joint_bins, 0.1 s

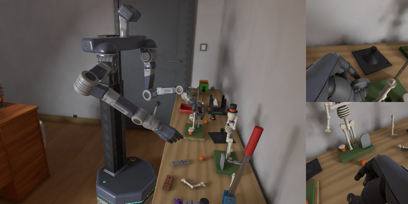R joints 61 80 -126 88 -65 -6 -150, 561 -196 91, 21 74 -64, 96 -27 0, 17, tips 15 24 124, 15 70 125, 6 43 75, -10 41 66, -22 39 59. L joints 4 6 -8 98 10 -50 45, 551 115 76, 33 -59 -74, -88 -48 -1, 11, tips 15 -28 124, 15 -65 126, 6 -43 74, -10 -40 66, -21 -38 59. Torso joints 606. Base. Camera 1001 -1088 648, -52 78 -35, 83 56 1

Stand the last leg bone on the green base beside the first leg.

128 128 128 128 128 128 128 46 128 128 128 128 128 128 128 128 128 128 128 128 128 128 128 131 126 130 137 128 121 128 29 128 128 128 128 128 128 128 128 128 128 128 128 128 128 128 128 128 128 128
